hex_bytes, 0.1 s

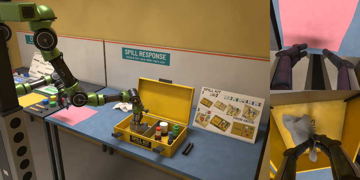R 10 836 1446, -5 100 -7, -54 -9 -84, 0, tips 0 -11 144, 12 3 146, -12 3 146. L -554 809 1665, 0 100 0, 84 0 -54, 40, tips 0 29 145, 12 -28 146, -12 -28 147. Base. Camera 1736, 0 38 93, 100 1 0

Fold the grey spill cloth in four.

80483B8497DF8027FFFFF800800800800800800800800800800800800800800800AEA800800800800800800800800800800800800
